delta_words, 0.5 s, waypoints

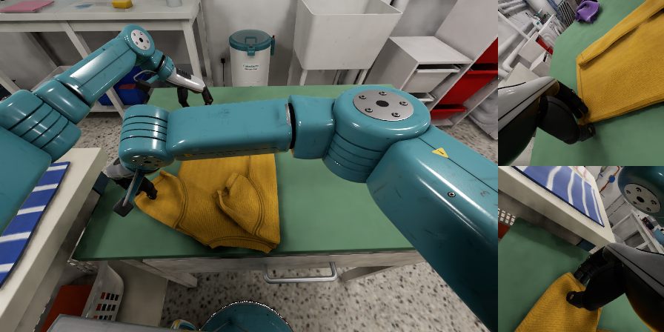R -237 378 214, 0 100 0, -92 0 39, 26, tips 15 26 124, 21 67 126, 4 67 125. L -162 378 506, 0 100 0, -95 0 -31, 24, tips 15 -27 125, 21 -66 126, 4 -66 126. Base. Head 6 53. Camera 1218, 0 80 61, 100 0 0

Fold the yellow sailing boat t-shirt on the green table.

R down 8 open 1t500500500i500500500m500500500 L down 8 open 1t500500500i500500500m500500500 B500500500 E500500
